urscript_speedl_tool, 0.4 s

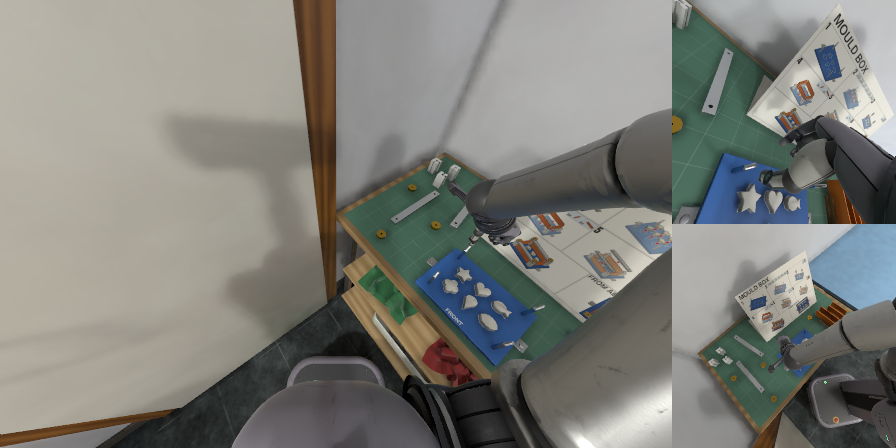R 349 456 278, 1 100 0, 98 -1 18, 26, tips 13 13 104, 13 66 106, 5 37 63, -8 34 55. Base. Head 0 54. Camera 1350, 0 81 58, 100 0 0

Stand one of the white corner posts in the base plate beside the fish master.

speedl(in_tool([0.005, -0.001, 0.001, 0.00, -0.01, 0.00]), a=5)
rq_move(172)
set_thumb([0.000, 0.000, 0.000])
set_index([0.000, 0.000, 0.000])
set_middle([0.000, 0.000, 0.000])
set_ring([0.000, 0.000, 0.000])
set_base([0.200, 0.042, 0.466])
set_head([0.00, 0.00])
